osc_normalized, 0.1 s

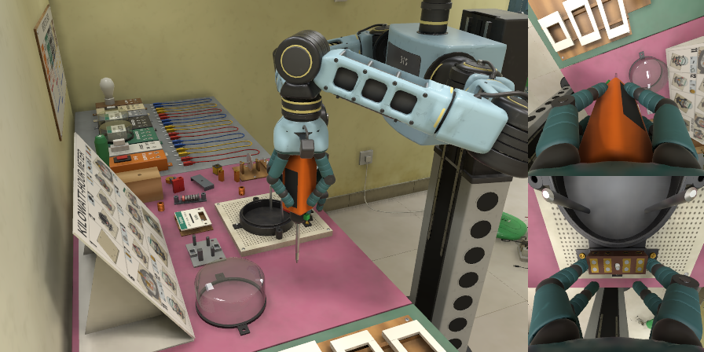R 348 63 49, 0 0 -100, 25 -97 0, 71, tips 19 -42 131, 19 45 131, -19 33 131, -19 -33 131. L 432 393 258, 0 0 -100, 100 -9 0, 19, tips 19 18 130, 19 -18 130, -19 -17 130, -19 17 130. Base. Camera 554 1025 612, -9 -89 -45, -99 11 -1

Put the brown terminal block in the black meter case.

[-0.001, -0.001, -0.004, 0.000, 0.000, 0.000, -0.01, 0.000, -0.011, 0.000, 0.000, 0.018, 0.001, 0.000, 0.018, 0.000, 0.000, -0.023, -0.001, 0.000, 0.000, 0.000, 0.000, 0.000, 0.000, 0.92, 0.000, 0.000, 0.000, 0.000, 0.000, 0.000, 0.000, 0.000, 0.000, 0.000, 0.000, 0.000, 0.000, 0.000, 0.000]
